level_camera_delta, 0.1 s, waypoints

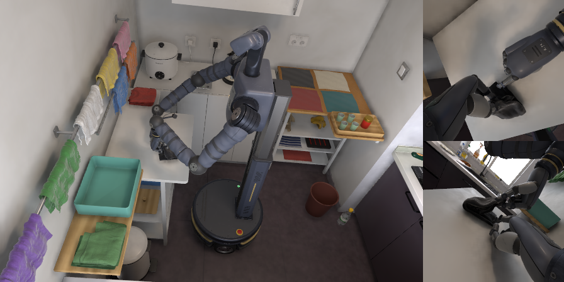R -183 1381 1218, 3 93 -37, 5 -37 -93, 0, tips 32 78 94, 29 110 121, 5 40 64, -10 38 59, -22 37 55. L -139 1303 1146, 62 78 9, 77 -63 11, 0, tips 15 -38 125, 16 -53 126, 7 -45 63, -10 -43 56, -22 -42 51. Base. Camera 1370, 7 73 68, 100 -9 0

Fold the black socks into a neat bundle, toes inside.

R499489505500500500500t500500500i500500500m500500500r500500500l500500500 L500500501500500500501t504468485i506532483m500501500r500500500l501501501
